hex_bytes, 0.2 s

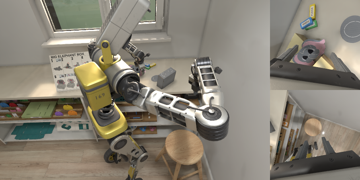R 294 605 605, 18 98 11, 53 0 -85, 46. L 1 829 1204, 2 87 50, 36 46 -81, 110. Base. Camera 923, -4 67 74, 100 5 0

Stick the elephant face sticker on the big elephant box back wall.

8008008008008008009407D483384A9B68B17DF006800800800
